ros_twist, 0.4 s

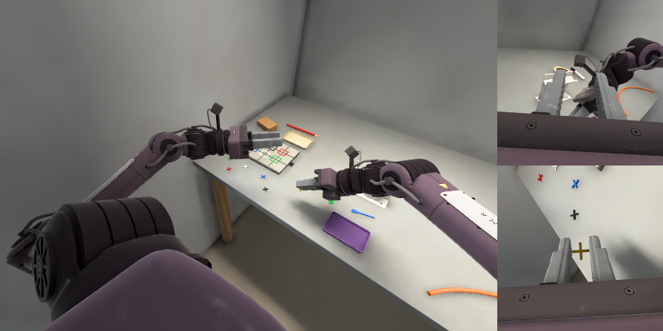R 515 245 93, -16 76 -63, 65 -40 -64, 19. L 461 326 256, 75 -66 5, -64 -72 26, 32. Camera 111 62 589, 49 51 -71, 72 -69 0

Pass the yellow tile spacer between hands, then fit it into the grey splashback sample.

right_twist: {linear: {x: 0.016, y: -0.006, z: 0.057}, angular: {x: 0.31, y: 0.62, z: -0.16}}
right_gripper: {position: 0.015}
left_twist: {linear: {x: 0.025, y: -0.029, z: -0.020}, angular: {x: 0.00, y: 0.00, z: 0.00}}
left_gripper: {position: 0.032}
